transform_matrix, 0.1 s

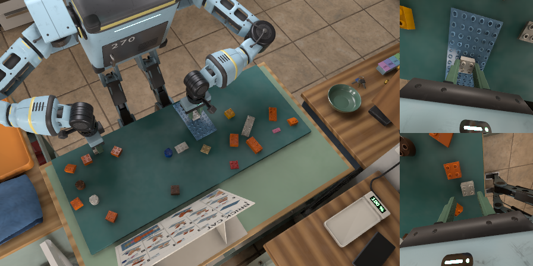R 335 -297 865, 0 1 -100, -100 -5 0, 49. L 390 96 843, 0 1 -100, 2 -100 -1, 30. Base. Camera 981 -294 2019, -38 27 -88, 51 86 4
right matrix: 0.049 -0.999 -0.005 0.335 -0.999 -0.049 0.013 -0.297 -0.013 0.004 -1.000 0.865; gripper: 0.049
left matrix: 1.000 0.015 0.000 0.390 0.015 -1.000 0.006 0.096 0.000 -0.006 -1.000 0.843; gripper: 0.030
base: 0.000 0.000 0.000

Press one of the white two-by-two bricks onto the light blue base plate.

left matrix: 1.000 0.015 0.001 0.390 0.015 -1.000 0.007 0.096 0.001 -0.007 -1.000 0.838; gripper: 0.019
